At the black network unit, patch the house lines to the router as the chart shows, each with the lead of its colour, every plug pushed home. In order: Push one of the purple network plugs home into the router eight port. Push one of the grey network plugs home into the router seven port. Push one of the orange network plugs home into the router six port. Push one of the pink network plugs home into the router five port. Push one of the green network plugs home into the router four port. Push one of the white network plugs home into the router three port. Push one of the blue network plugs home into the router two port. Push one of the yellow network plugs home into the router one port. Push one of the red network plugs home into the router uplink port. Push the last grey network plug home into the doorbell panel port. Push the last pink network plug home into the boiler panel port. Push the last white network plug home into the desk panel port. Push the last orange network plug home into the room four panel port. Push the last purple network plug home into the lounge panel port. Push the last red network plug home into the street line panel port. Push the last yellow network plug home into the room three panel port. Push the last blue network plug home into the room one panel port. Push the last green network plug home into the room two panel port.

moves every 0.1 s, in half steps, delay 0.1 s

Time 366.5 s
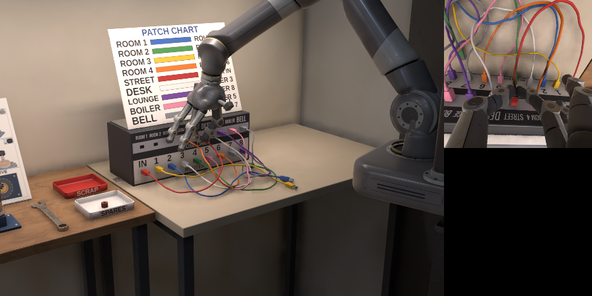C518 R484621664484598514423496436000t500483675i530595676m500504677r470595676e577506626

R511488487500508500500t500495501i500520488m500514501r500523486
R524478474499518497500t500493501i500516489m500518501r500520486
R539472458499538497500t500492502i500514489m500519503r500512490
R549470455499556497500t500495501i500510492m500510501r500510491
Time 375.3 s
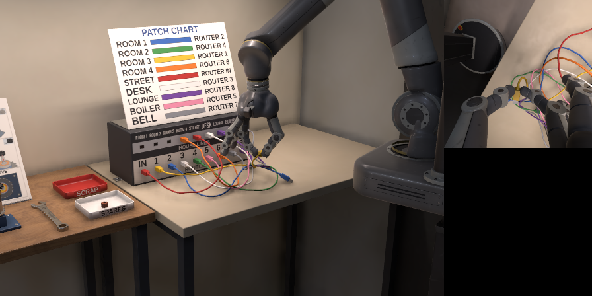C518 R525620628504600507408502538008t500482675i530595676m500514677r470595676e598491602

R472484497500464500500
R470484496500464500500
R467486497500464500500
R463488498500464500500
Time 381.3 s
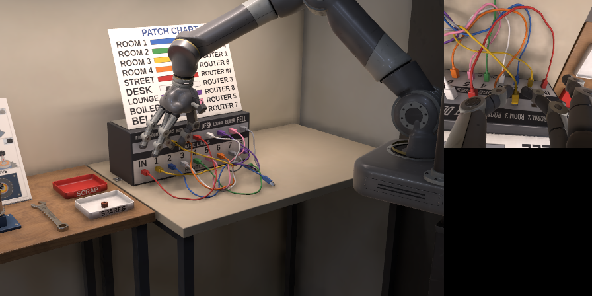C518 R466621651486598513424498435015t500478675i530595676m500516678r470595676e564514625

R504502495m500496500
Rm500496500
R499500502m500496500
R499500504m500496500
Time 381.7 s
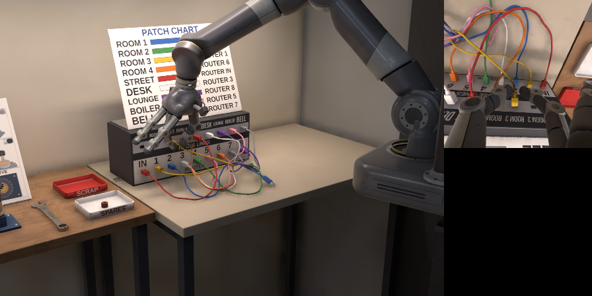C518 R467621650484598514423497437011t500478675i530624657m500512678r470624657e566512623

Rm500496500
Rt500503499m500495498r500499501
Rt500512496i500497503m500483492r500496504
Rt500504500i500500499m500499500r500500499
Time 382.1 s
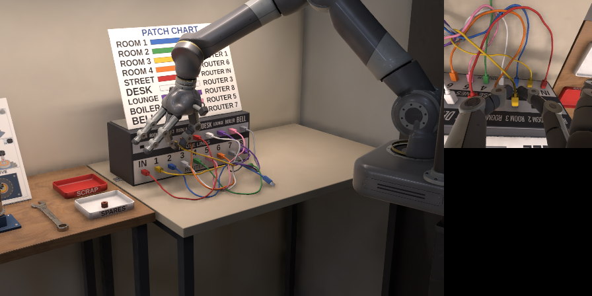C518 R467621650484598514423497437005t500478675i530624657m500507677r470624657e566512624

Rr500501499
R498498499t500505499i500499500m500493497r500501499
R496500499t500512495i500494505m500482491r500498502
R494500500t500515494m500478489r500493505
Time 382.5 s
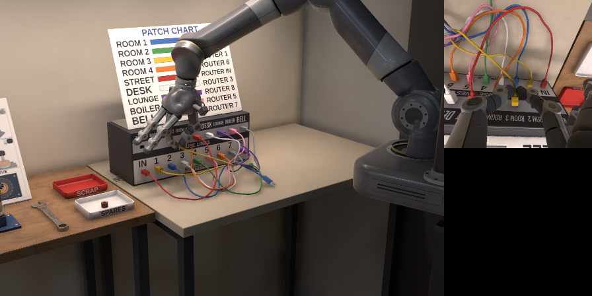C518 R467621650484598514423497437001t500481675i530623658m500505677r470621660e566512624

R494500500i500492506r500491507
R492498499t500516493i500492506m500476486r500492506
R493498502t500520491i500492505m500471482r500496502
R494500506t500524489i500492505m500466478r500499501
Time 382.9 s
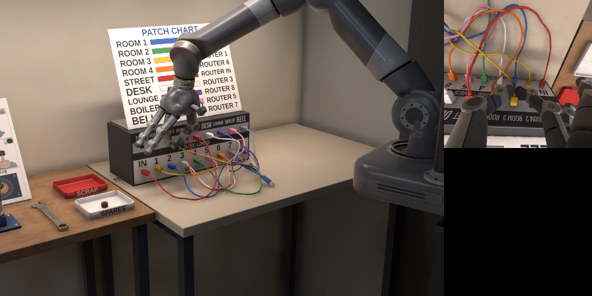C518 R465621650484598514423497437000t500481675i530613665m500504677r470609670e565513624

R492500512t500527487i500492505m500462474
R488500517t500530485i500492505m500459470r500502498
R487500521t500531483i500493504m500456467
R485500525i500492504
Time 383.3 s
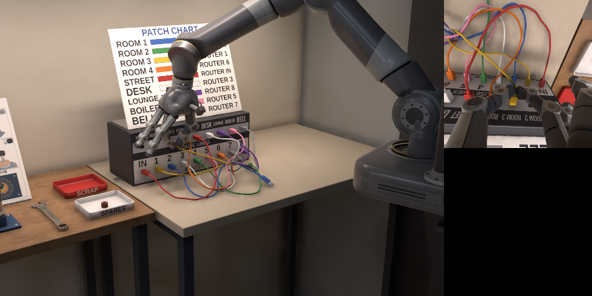C518 R465621650485598514423497437000t500482675i530604671m500504677r470606672e564514624

R483500526i500493504
R480498527i500494503r500505497
R487498521i500496502
R495498509
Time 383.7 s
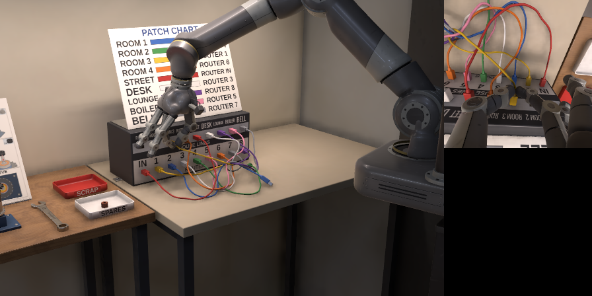C518 R464622651485598513422497437000t500482675i530596675m500504676r470604673e563516625

R500498500
R504498495
R504500495
hold
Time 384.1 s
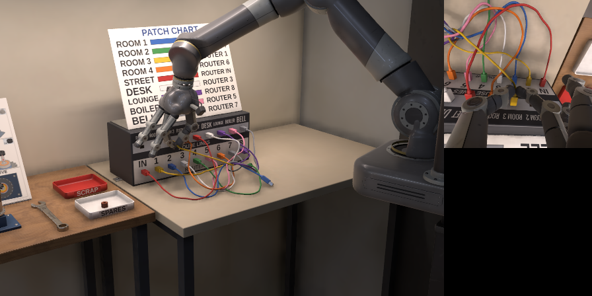C518 R465621651484598514423497437000t500482675i530595676m500504676r470608671e565514624

R501500498
hold
hold
Rt500526487i500504498m500463474r500503498
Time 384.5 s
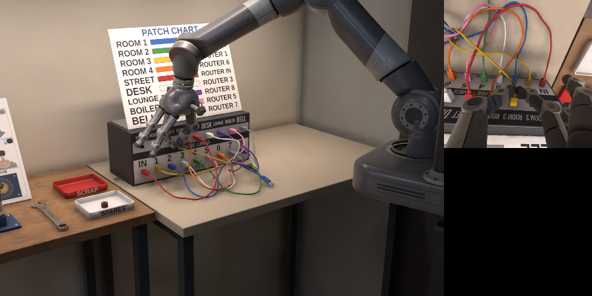C518 R465621651484598514423497437000t500482675i530595676m500504676r470608671e565513624

R501498498t500512495i500516491m500486491r500505496
R508492490500506500500t500498500i500520489m500511500r500513490
R519486481500516500500t500494501i500523486m500517501
R536484468498532499500i500517488m500518502r500512491
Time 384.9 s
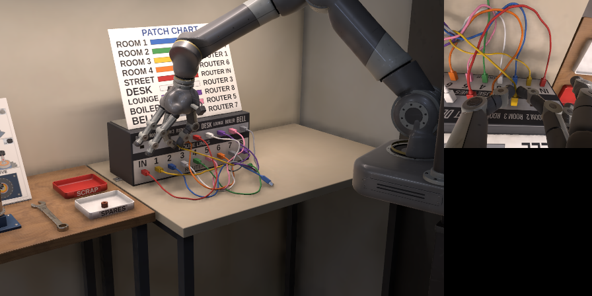C518 R466621650484598515421497439003t500482675i530611667m500508676r470612667e565513623

R550484464499550497500t500494501m500512502
R558494467497562497500t500497501m500504501r500505496
R564500467497566497500t500499500r500505496
R569504471497566497500m500499500
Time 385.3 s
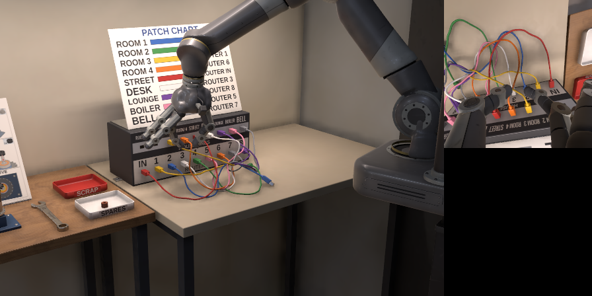C518 R477618642492598518403496475023t500476676i530624658m500522678r470622659e569506615

R568506472496566499500
R569510477496566499500
R568512481496566499500
R566512486496566499500
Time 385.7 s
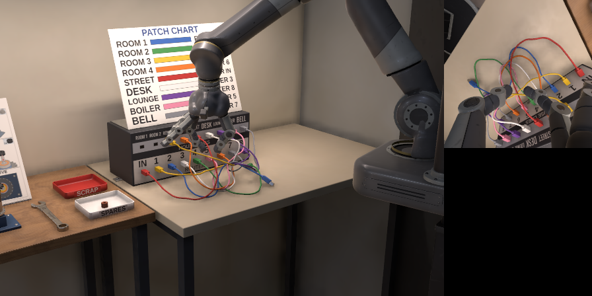C518 R493620636501599517403497526022t500476675i530624657m500522678r470625657e574501608

R565514490496566499500
R561516493496566501500
R560516497496564501500
R558516503496564501500
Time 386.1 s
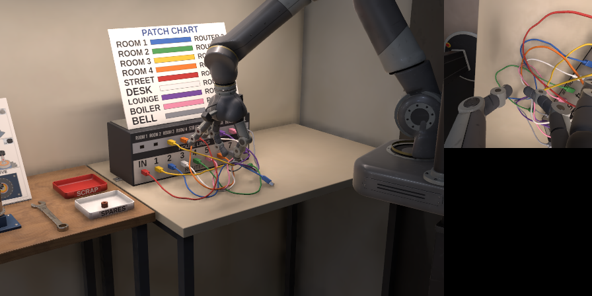C518 R507623634508599512429497570022t500476675i530624657m500521678r470625657e579498605

R555518506497566501500
R551520511497566501500
R550520515497566501500
R546520520497566501500
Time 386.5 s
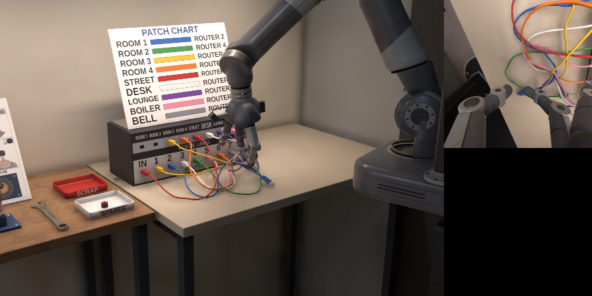C518 R519628635511599504472499596022t500476675i530624657m500521678r470625657e583496605

R541520522499564504500
R537522527499566504500
R545526530499572502500
R549526529499574502500
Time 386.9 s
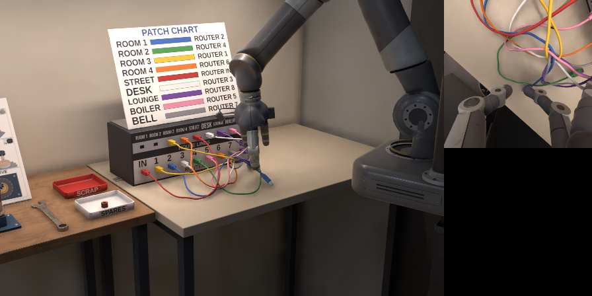C518 R524632640509600500513499599022t500476675i530627655m500521678r470625657e584496606

R554526529497574503500i500497502
R546528526496560505500i500499500
R508522520i500500499
R496518507i500502499
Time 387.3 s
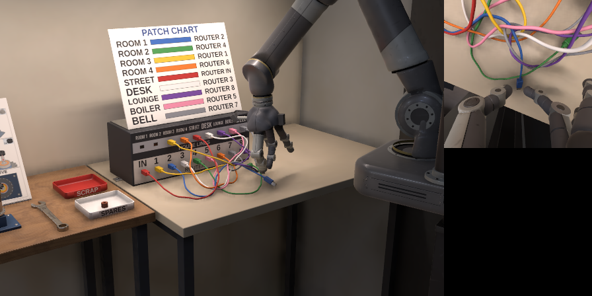C518 R532637646507600496548500587022t500476675i530623658m500521678r470625657e583497609

R497508501
hold
hold
hold
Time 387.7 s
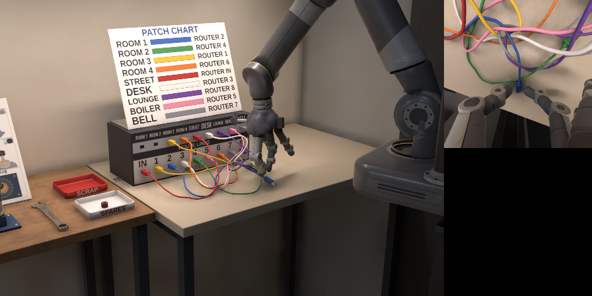C518 R532639647507600496550500586022t500476675i530625657m500521678r470625657e582498610

hold
R504500499503500505500
R504500499506498513500
R506502500508494520500
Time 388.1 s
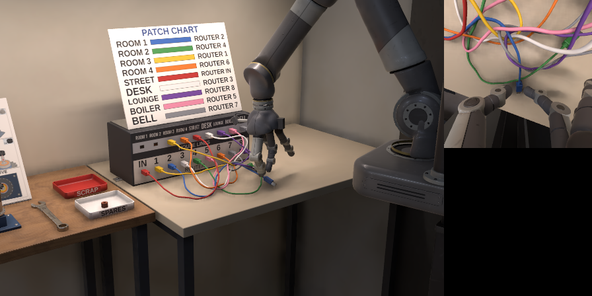C518 R532639646504600497550500586022t500476675i530625657m500521678r470625657e582497609

R511508499509492524500
R511512499509492529500
R509512499511492531500
R509510499509494529500
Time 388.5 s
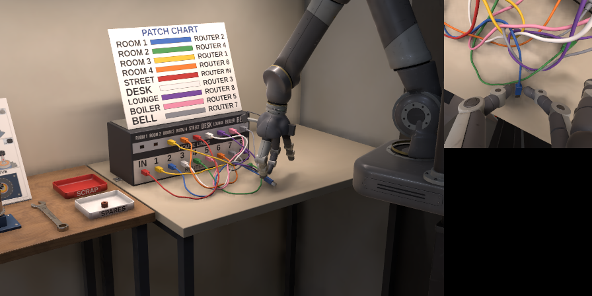C518 R533641646485599504545503589022t500476675i530625657m500521678r470625657e590494608

R506510500509494524500
R504514501505496516500
R504516501503498510500
R500512500
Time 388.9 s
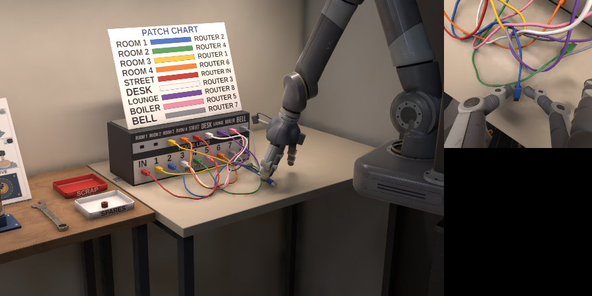C518 R534644646470595509541504591022t500476675i530625657m500521678r470625657e597493613

hold
hold
Rt500502500m500497500
Rt500504500m500495500
hold
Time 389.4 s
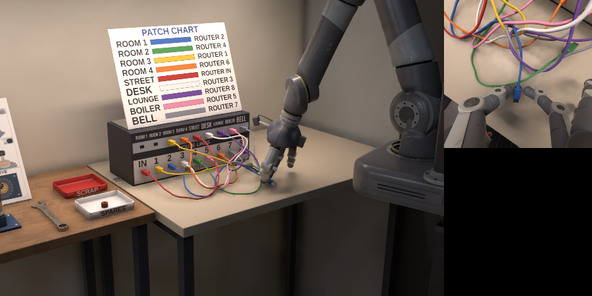C518 R534645646469595509540504591021t500477675i530625657m500521678r470625657e598493616

Rt500504500m500495500
Rt500504500m500495500
Rt500504500m500499500
Rt500502499i500499501m500495498r500498501
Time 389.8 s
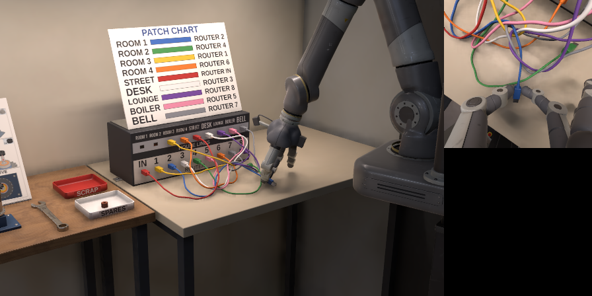C518 R534645646469595509540504591013t500480676i530625657m500516678r470625657e598493616

Rt500506497i500495504m500488494r500494505
Rt500510496i500493506m500482492r500493506
Rt500511496i500493506m500482493r500492506
Ri500492506r500492506
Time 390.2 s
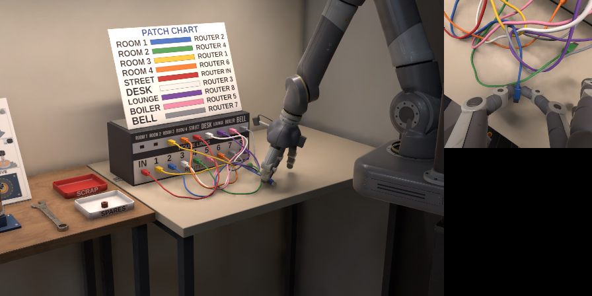C518 R534645646469595509540504591010t500481675i530621660m500515677r470620660e598493616

R500496500497500495500i500492506r500492506
R498488499496498488500i500492506r500492505
R496480499494496479500i500492505r500492505
R497476501494496475500i500492505r500492505
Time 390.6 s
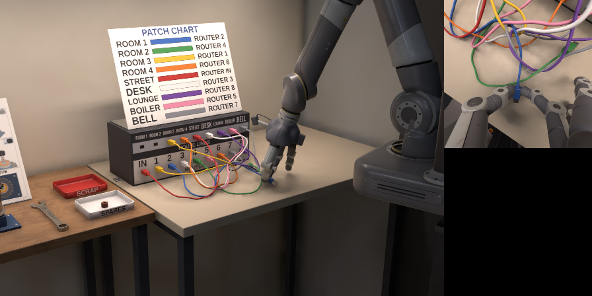C518 R534644646473596507540505591009t500482675i530612667m500514678r470611667e596493613

R497476503494498475500r500492505
R499482504495498477500i500494503r500492505
R499490502i500495503r500493504
R500496500499500496500
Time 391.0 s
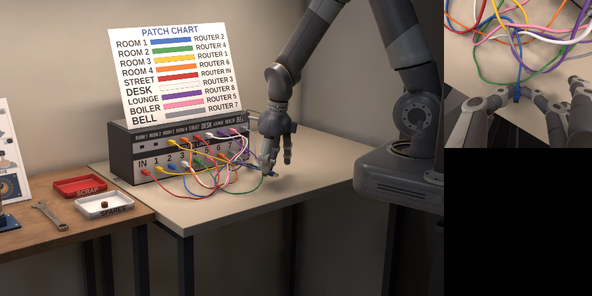C518 R534639647490599502539502592009t500482675i530604672m500514678r470601673e591494607

Ri500495502
Ri500498501
Rt500511496i500498500m500482493r500499500
R503496491500494500500t500519492i500499500m500471486r500500499
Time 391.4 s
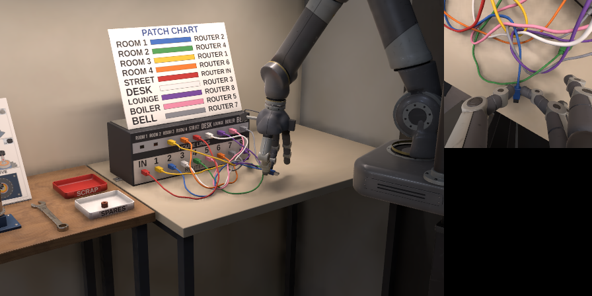C518 R534639647492600502539501592009t500482675i530598675m500514678r470597676e590494607

R508490475500486500500t500525488m500463479
R513482460499478497500i500498501r500499500
R517476451499470497500t500525488i500498501m500463478
R514472448499464497500r500498501
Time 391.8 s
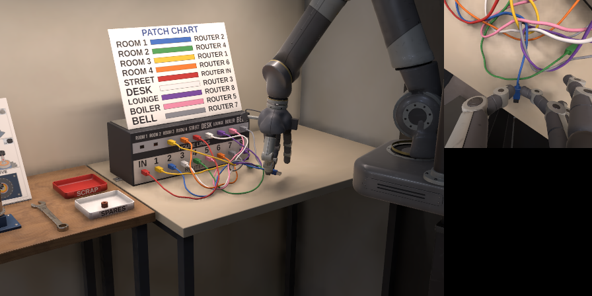C518 R536636642492600501530501596008t500482675i530597675m500514677r470597675e594492605

R508472452499462497500
R503476461499464497500
R497482472499464497500
R493484477499464497500
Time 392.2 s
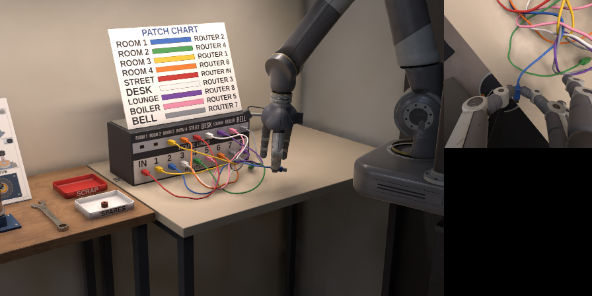C518 R538631631494600499502501600008t500482675i530596676m500514677r470595676e601489600

R492484480499464496500
R491482482499464496500
R489484484499462497500
R487484487501462498500
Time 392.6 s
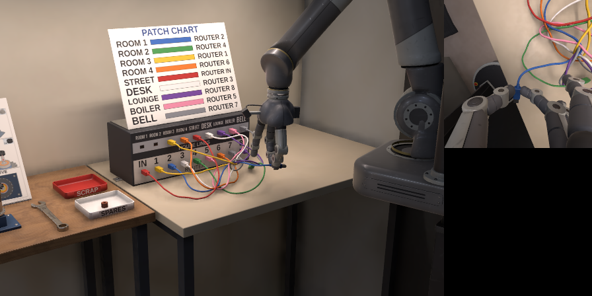C518 R536627626497600497474502597008t500482675i530596676m500514677r470595676e602489598

R487484487501464498500
R486486487501464498500
R483486488501464498500
R481486487501464498500
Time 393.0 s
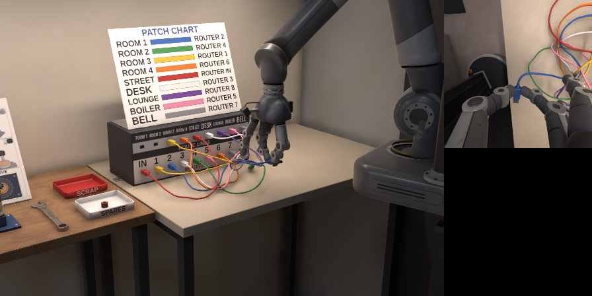C518 R533624624499600497448502585008t500482675i530596676m500514677r470595676e602489598

R481488487501464498500
R482488485501464498500
R481488487503462499500
R477488486503464499500
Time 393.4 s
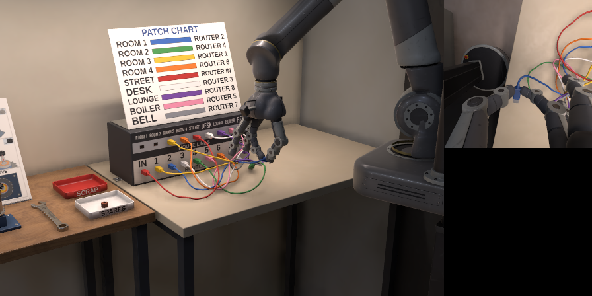C518 R529621621501600498426502567008t500482675i530596676m500514677r470595676e601489598

R475490485501464498500
R472490484501464498500
R469488485502464501500
R469488485502464501500
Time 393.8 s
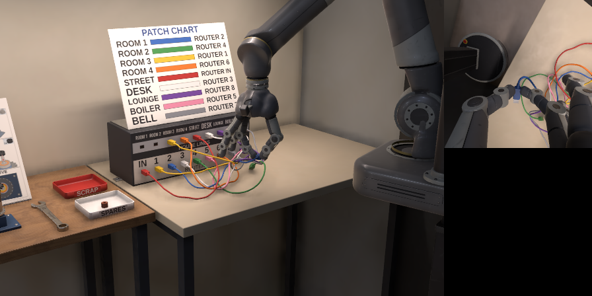C518 R523618618503600500410502544008t500482675i530596676m500514677r470595676e598490598

R467490485503462499500
R465492486503462499500
R463494485502464501500
R465494486502464501500
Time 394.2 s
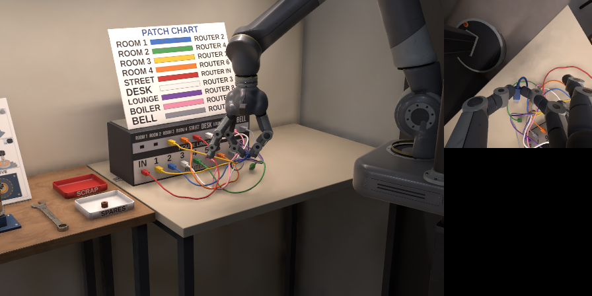C518 R516616615503600503401502516008t500482675i530596676m500514677r470595676e594491598

R464494488502464501500
R463494490502464501500
R461494491502464501500
R455494495502464501500
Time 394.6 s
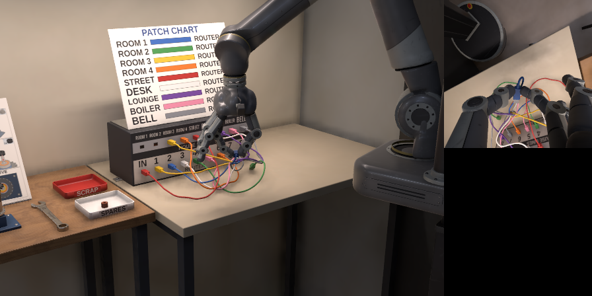C518 R508615612502600505401502488008t500482675i530596676m500514677r470595676e589493599

R447496495501464503500
R439496498501466503500
R434496501501470503500
R431498504502474501500
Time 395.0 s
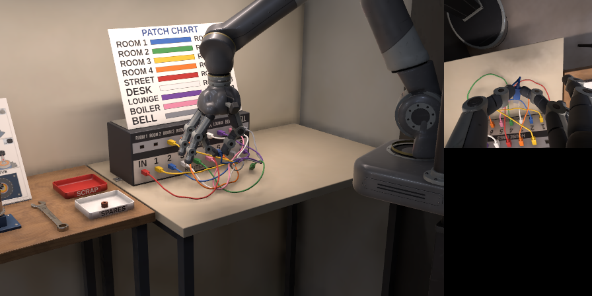C518 R496614611500600507408502461008t500482675i530596676m500514677r470595676e582496601

R430500508502476501500
R430502512501478503500
R434502515501478503500
R434504520501480503500
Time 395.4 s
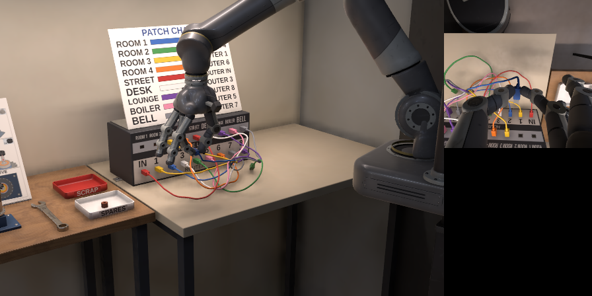C518 R480614613498600508417503444008t500482675i530596676m500514677r470595676e571503605

R435506524501482503500
R438510532501488503500
R443514538
R448516541499500502500
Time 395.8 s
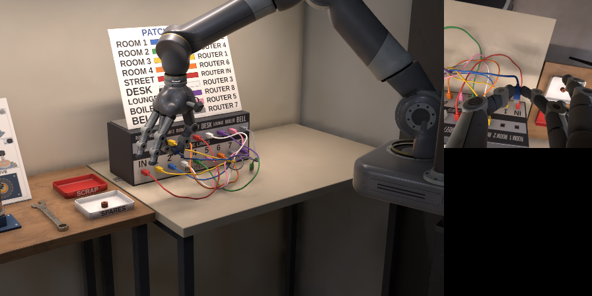C518 R466615619496600508425503434008t500482675i530596676m500514677r470595676e561511608

R450516547
R452514549
R454512550
R459510545
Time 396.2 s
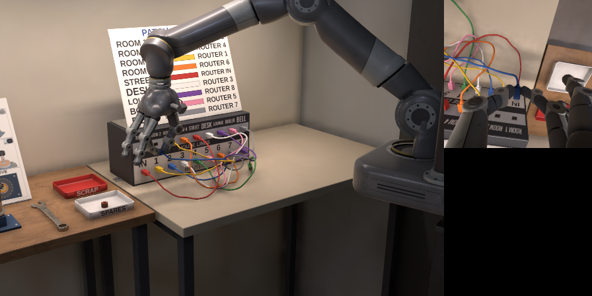C518 R455619629496600508425503434008t500482675i530596676m500514677r470595676e552521613

R468506538
R478500526
R489498513
R496498505
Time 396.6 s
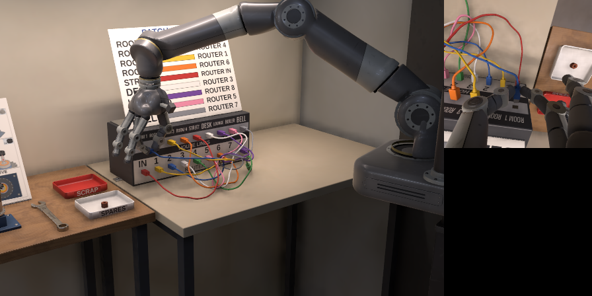C518 R448620638496600508425502434008t500482675i530596676m500514677r470595676e546530616

hold
hold
R498500499
R497500503
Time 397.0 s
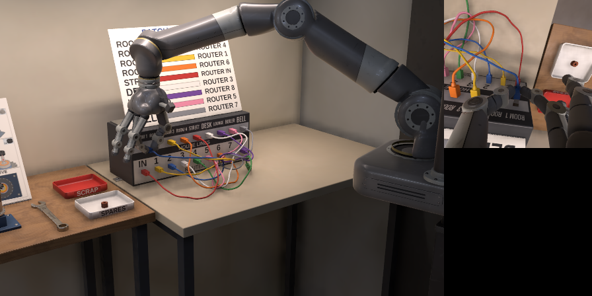C518 R448620639496600508425502434008t500482675i530596676m500514677r470595676e546530616

R496500507501502503500
R494500506
R494498504
R494500504
